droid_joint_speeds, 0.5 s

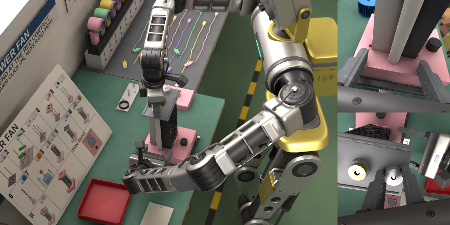R joints 96 5 -91 84 -84 90 -102, 420 50 242, 0 0 -100, -2 100 0, 24. L joints 73 29 -119 62 -8 65 -124, 427 66 60, -35 -84 -41, -93 38 0, 73. Torso joints 462. Base. Camera 413 1163 1459, -2 -67 -74, -100 7 -4

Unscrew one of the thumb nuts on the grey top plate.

[-0.04, -0.01, 0.06, 0.00, -0.06, 0.06, -1.99, 1.00, 0.00, 0.00, 0.00, 0.00, 0.00, 0.00, 0.00, 0.34, 0.000, 0.000, 0.000, 0.000]
